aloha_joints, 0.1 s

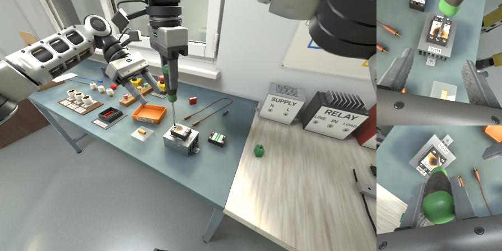R joints 119 -12 -101 49 -58 96 114, 463 93 243, 0 0 -100, 81 58 0, 29. L joints 87 43 -71 72 124 -96 -74, 488 167 184, -23 -63 -74, -94 34 0, 64. Torso joints 378. Base. Head 6 42. Camera 123 9 398, 74 8 -67, 11 -99 0
[1.514, 0.750, -1.238, 1.262, 2.170, -1.675, -1.288, 0.58, 2.077, -0.201, -1.764, 0.853, -1.008, 1.684, 1.988, 0.26, 0.378, 0.000, 0.000, 0.000, 0.108, 0.734]

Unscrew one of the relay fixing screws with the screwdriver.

[1.514, 0.749, -1.238, 1.260, 2.170, -1.676, -1.289, 0.58, 2.047, -0.194, -1.707, 0.862, -1.068, 1.703, 1.485, 0.17, 0.378, 0.000, 0.000, 0.000, 0.109, 0.733]
